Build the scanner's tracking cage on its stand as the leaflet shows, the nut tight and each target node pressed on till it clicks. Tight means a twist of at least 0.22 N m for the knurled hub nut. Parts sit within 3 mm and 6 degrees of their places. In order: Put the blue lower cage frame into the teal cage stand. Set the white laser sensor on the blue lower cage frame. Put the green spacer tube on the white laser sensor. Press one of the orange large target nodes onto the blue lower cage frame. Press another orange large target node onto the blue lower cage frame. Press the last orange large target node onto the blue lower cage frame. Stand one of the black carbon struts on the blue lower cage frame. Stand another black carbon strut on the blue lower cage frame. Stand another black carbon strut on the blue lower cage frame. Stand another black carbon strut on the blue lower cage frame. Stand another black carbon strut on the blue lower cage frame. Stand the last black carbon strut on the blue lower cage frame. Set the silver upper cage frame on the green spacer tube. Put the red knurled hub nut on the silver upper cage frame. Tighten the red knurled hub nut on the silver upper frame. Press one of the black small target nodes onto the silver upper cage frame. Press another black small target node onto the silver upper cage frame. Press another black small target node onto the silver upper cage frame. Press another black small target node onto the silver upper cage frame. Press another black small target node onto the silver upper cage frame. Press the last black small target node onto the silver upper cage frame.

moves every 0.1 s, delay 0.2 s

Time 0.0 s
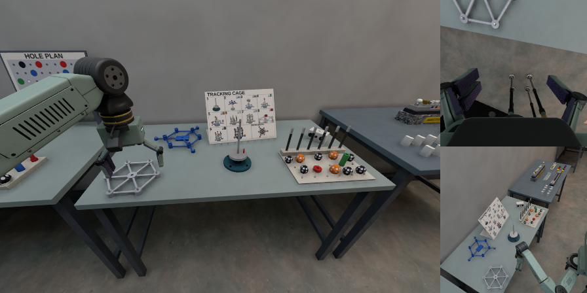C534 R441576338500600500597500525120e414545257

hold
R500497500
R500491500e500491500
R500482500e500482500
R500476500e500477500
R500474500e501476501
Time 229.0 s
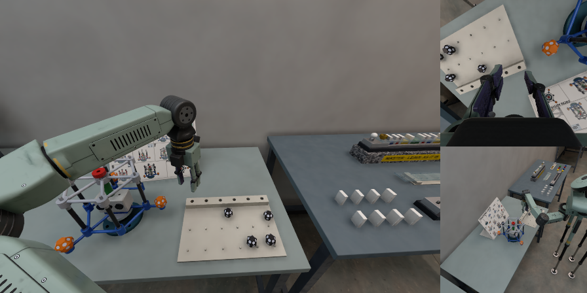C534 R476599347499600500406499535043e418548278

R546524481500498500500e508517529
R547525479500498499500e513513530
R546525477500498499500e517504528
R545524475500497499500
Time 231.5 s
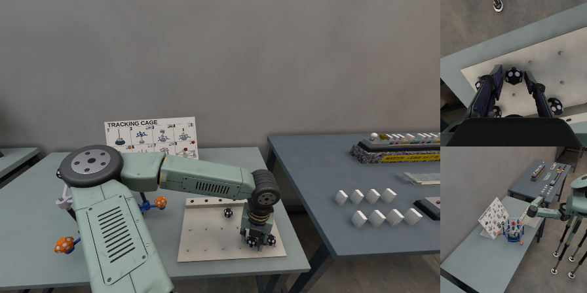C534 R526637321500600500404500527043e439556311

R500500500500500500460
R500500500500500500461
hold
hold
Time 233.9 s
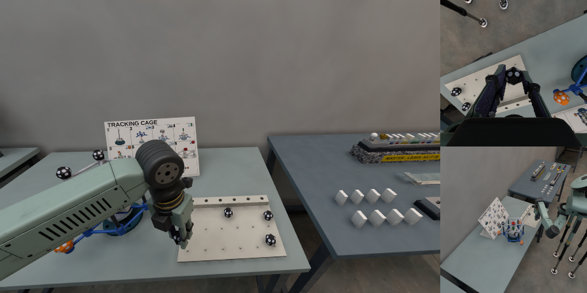C534 R470606308501600501406500534030e408561247

R448480492500503501500e512487458
R448480493e512489466
R448479495500502501500e510491476
R448480497500502501500e511485482
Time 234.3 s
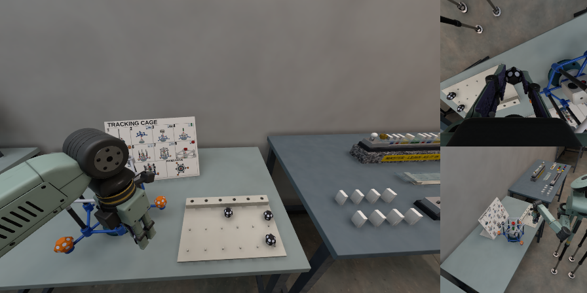C534 R448598304501600500407501537030e411557225

R447480500499503501500e508486490
R448480504e502493501
R448480509500502501500e498497510
R451481515500502501500
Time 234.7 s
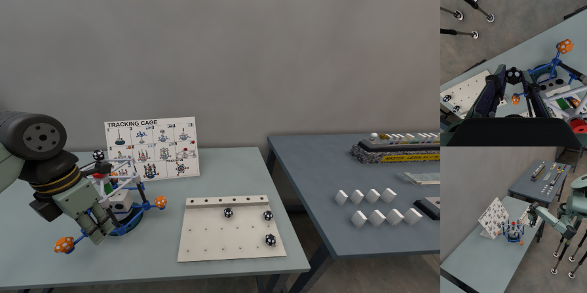C534 R425589303501600500409501541030e415552217

R455483525500503501500
R459485532
R465488533500502502500
R472491528
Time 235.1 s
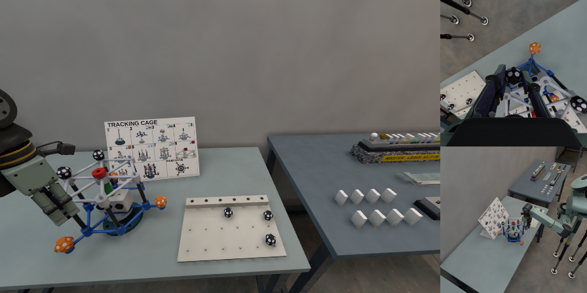C534 R405580311501600500410501544030e413550224

R480495521501501501500
R488499514501501501500
R494501507
hold
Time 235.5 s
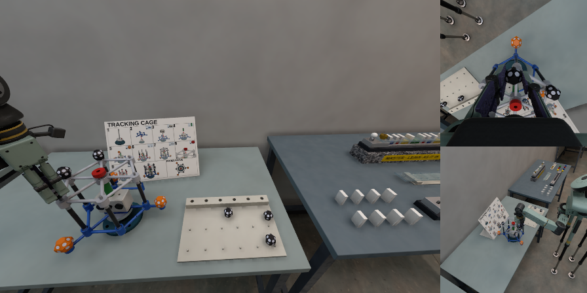C534 R394577321501600500411501545030e412548238

hold
hold
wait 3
R501502501
R501506501
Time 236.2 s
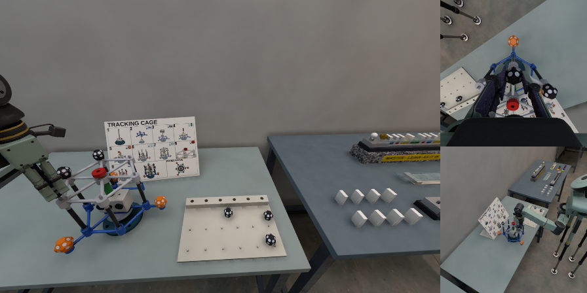C534 R393577322500600500411500546030e412548240

R501509500
R500511500
R500510500
R500510500
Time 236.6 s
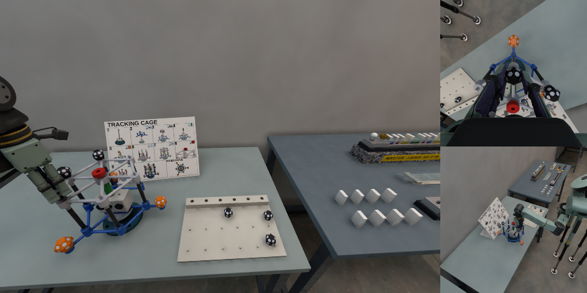C534 R393580322500600500411500546030e411549239

R500510500
R500512500
R500513501
hold
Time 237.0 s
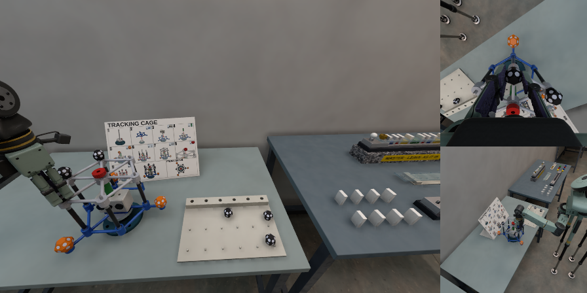C534 R393582322499600500411499546030e411551239

hold
R500506501
R500502501500500499513
R500501501
R501500501
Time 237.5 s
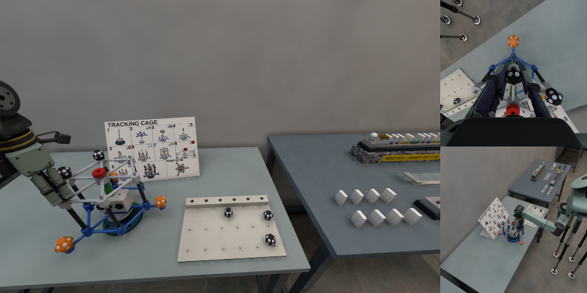C534 R393582322500600500411500546030e411551239

hold
R500499499
hold
R500499500
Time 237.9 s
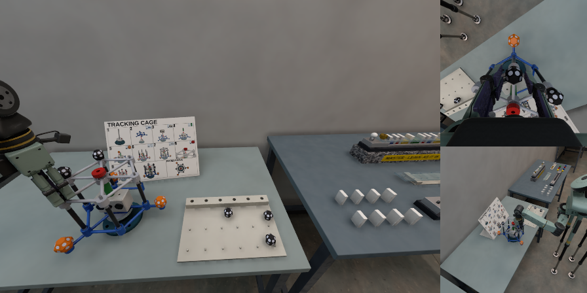C534 R393582322500600500411500546043e411551239

R500493500
R500486500
R502478500
R507474500
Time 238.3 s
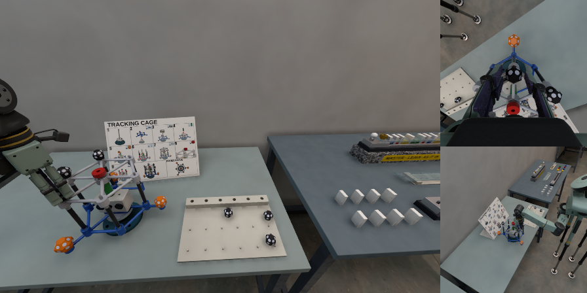C534 R393580322500600500411500546043e411550239

R519480500
R532490500
R546500500499499500500
R557508500499498500500e499502496
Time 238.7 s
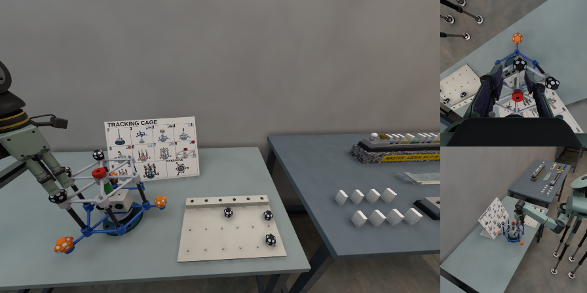C534 R399571322500600500411500546043e413545240

R561514500500497500500
R563518500500496499500
R561521500500496499500
R562523500500497499500e498503509
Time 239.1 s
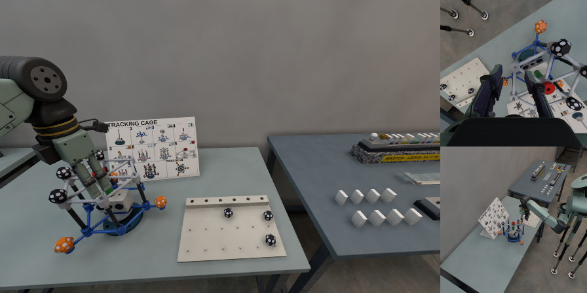C534 R423575322499600500410499543043e413545238

R561523500500497499500e498503514
R560524500500497499500
R561525500500497499500
R561526500500497498500e498506533
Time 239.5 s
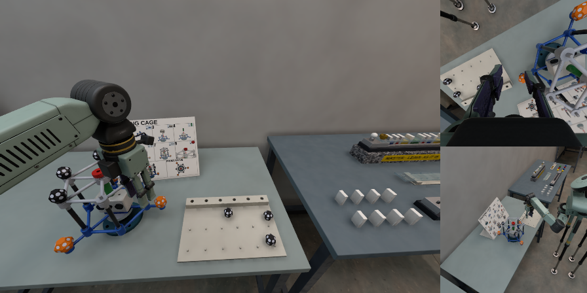C534 R450585322499600500408499538043e413544242

R559526500500496498500e498510540
R559527501500496499500e500513548
R561528500500497499500e505514556
R560528500500497499500e510514559
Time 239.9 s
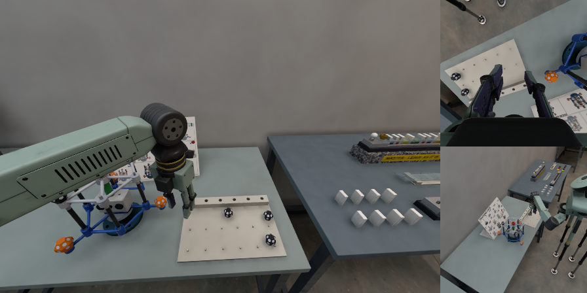C534 R475596322499600500406499533043e414545255

R561527500500497499500e518512562
R561527500500497499500e525513564
R561528500501497499500e532507561
R559527500501497499500e539499554
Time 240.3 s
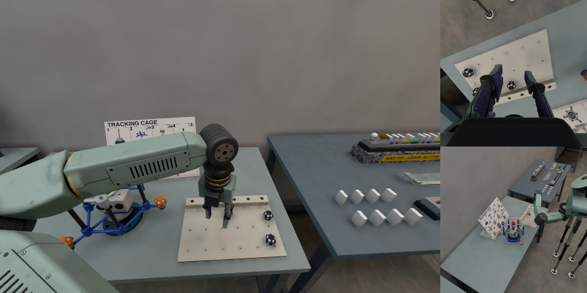C534 R501608322499600499404499529043e419549280

R560527500501497499500e544511557
R557525501500496499500e545518553
R549523501500497499500e542512541
R539518501501498499500e535506528
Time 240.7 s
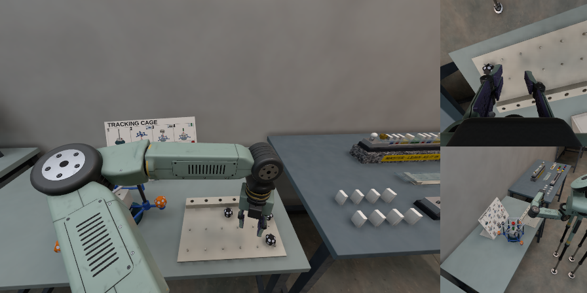C534 R527619322499600500403499524043e435552306

R527512500
R516507500500499499500
R507503501
R502501501
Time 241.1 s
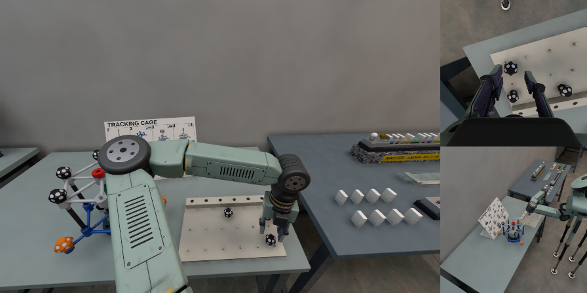C534 R541626322499600500402499522043e451555320

hold
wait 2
R500505500
R500512500
R500518500
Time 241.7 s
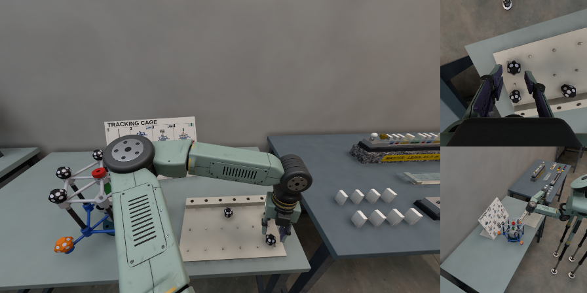C534 R542627322500600500402500521043e453556321

R500521500
R500518500
R500512500
hold
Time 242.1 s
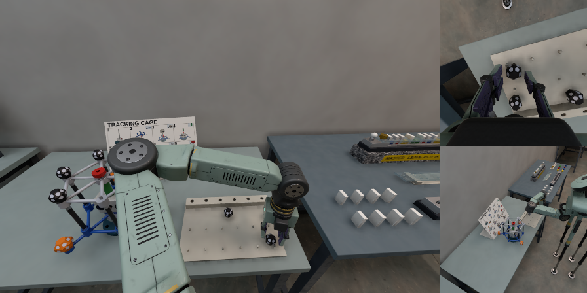C534 R542634322500600499402500521043e453559322

R500501499
R500500500501500500460
R500500500501500500460
R500500500500500500460
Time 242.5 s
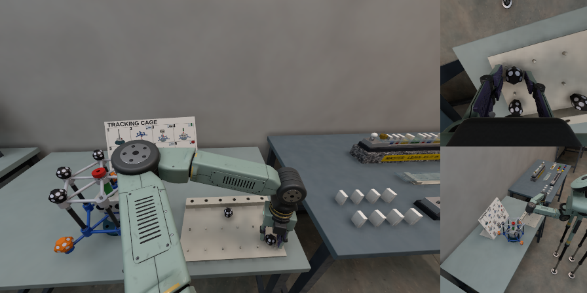C534 R542637322500600500402500521043e453560322

R500500500500500500461
hold
hold
hold
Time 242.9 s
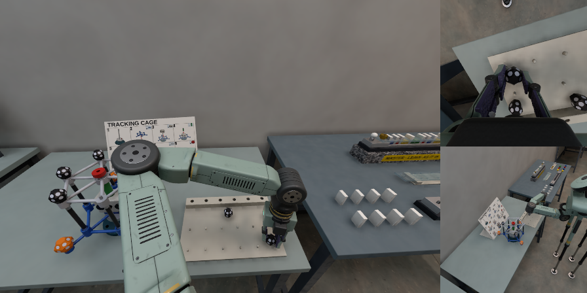C534 R542637322500600500402500521031e453560322

hold
hold
hold
R499494500
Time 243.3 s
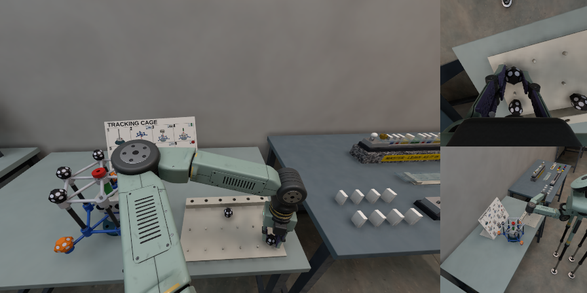C534 R542637322500600500402500521030e453560322

R496488501
R488482504
R477479509
R466476513499501500500
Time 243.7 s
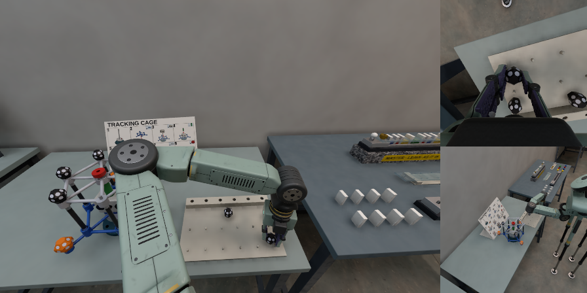C534 R542634322500600500402500521030e452559322

R460475515499502500500
R457476517500502500500
R455477517500503501500
R454478517500503501500e470503469
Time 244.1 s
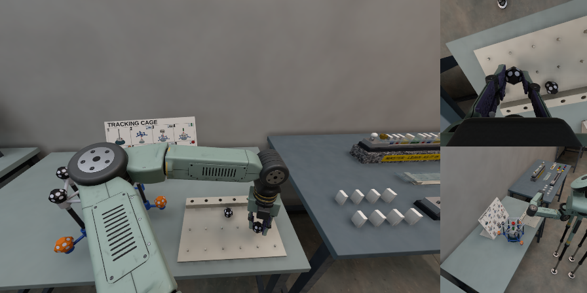C534 R528624327501600500403501523030e439556311

R454478518500503501500
R454479518500503501500
R454479517500503501500
R453479517500503500500
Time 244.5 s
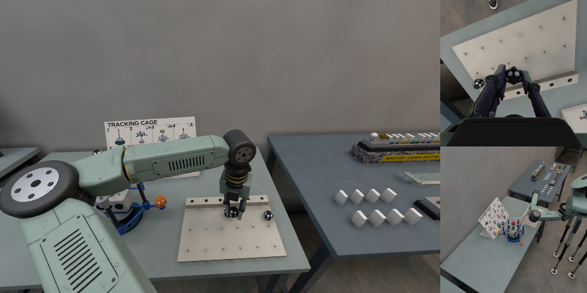C534 R509614335501600500404501527030e426557297

R455480517500503500500
R455481518500503501500
R455481518500503501500
R454480518500503501500
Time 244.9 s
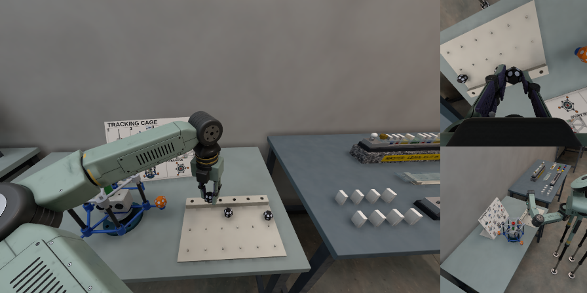C534 R489605342501600500405501531030e418557286

R454481518500503501500e498486485
R454480518501503501500e499484485
R453479518501503501500e500489490
R453481518501503501500
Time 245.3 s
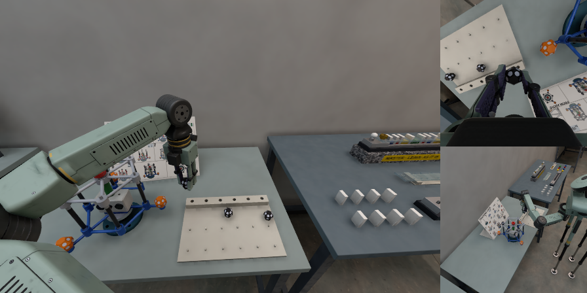C534 R469597349501600499407501536030e416555279

R453481518500503501500
R454481518500503501500
R454481518500503501500
R454483518500502501500
